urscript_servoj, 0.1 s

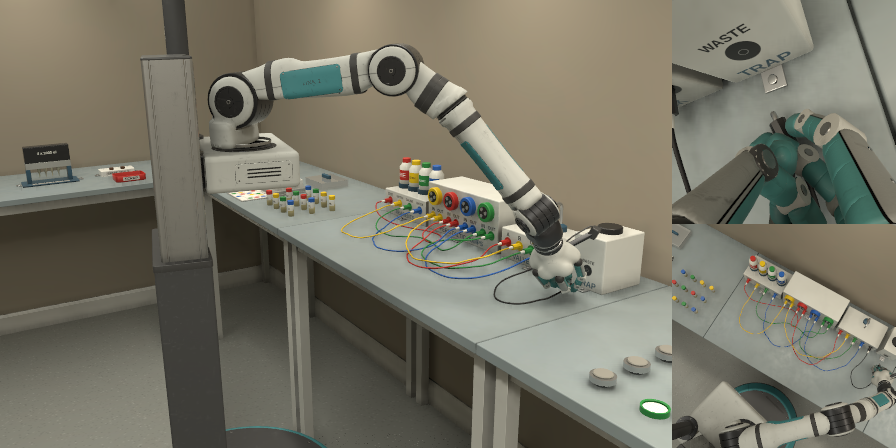R joints 33 74 67 62 38 69, 730 -271 26, 53 30 -79, -71 -36 -61, 17, tips 0 29 93, 14 -3 149, -2 -7 133, 7 -12 113, -13 -3 149. Torso joints 767. Base. Camera -125 -1477 578, 25 93 -27, 96 -27 -3
servoj([0.5742, 1.2902, 1.1617, 1.0840, 0.6598, 1.2078])
rq_move(228)
set_thumb([0.000, 0.029, 0.093])
set_index([0.014, -0.003, 0.149])
set_middle([-0.002, -0.007, 0.133])
set_ring([0.007, -0.012, 0.113])
set_little([-0.013, -0.003, 0.149])
set_torso([0.767])
set_base([0.000, 0.000, 0.0000])

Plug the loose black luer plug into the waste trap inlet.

servoj([0.5759, 1.3291, 1.1036, 1.0991, 0.7132, 1.1404])
rq_move(225)
set_thumb([0.000, 0.027, 0.098])
set_index([0.011, -0.003, 0.147])
set_middle([-0.002, -0.007, 0.132])
set_ring([0.010, -0.014, 0.107])
set_little([-0.010, -0.003, 0.147])
set_base([0.000, 0.000, 0.0002])
